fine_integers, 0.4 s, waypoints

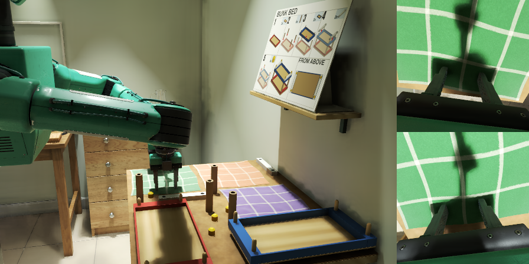R 499 103 13, 0 0 -100, 100 -1 0, 58. L 506 274 13, 0 0 -100, -100 1 0, 58. Base. Camera 361 -998 518, 22 94 -26, 97 -23 0
49869,10258,1329,-22309,-22079,-63,5823,50570,27384,1342,22046,-22379,-85,5754,0,0,0

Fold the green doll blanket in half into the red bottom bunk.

49839,10276,1138,-22297,-22070,-54,5422,50452,27405,1021,22029,-22370,-89,5441,-2,2,0
